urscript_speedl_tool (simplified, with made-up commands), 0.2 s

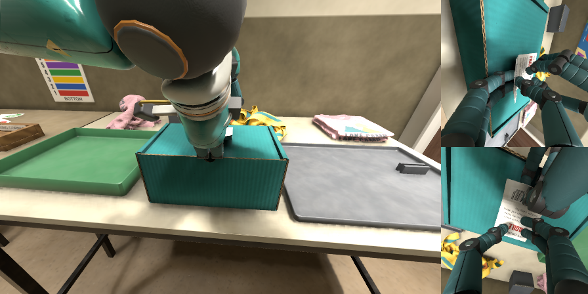R -8 125 344, 0 100 8, -94 2 -34, 20, tips 0 -19 145, 12 18 147, -12 18 147. L -14 134 283, 4 67 74, 3 -74 67, 0, tips 0 8 145, 12 -5 145, -12 -5 146. Base. Head 6 29. Camera 279, 0 48 88, 100 0 0

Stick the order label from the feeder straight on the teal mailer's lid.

right: speedl(in_tool([0.002, 0.002, 0.049, 0.00, 0.00, 0.00]), a=5)
right: rq_move(215)
right: set_thumb([0.000, 0.000, 0.000])
right: set_index([0.000, 0.000, 0.000])
right: set_middle([0.000, 0.000, 0.000])
left: speedl(in_tool([0.000, 0.000, 0.000, 0.00, 0.00, 0.00]), a=5)
left: rq_move(255)
left: set_thumb([0.000, 0.000, 0.000])
left: set_index([0.000, 0.000, 0.000])
left: set_middle([0.000, 0.000, 0.000])
set_base([0.000, 0.000, 0.00])
set_head([0.00, 0.00])
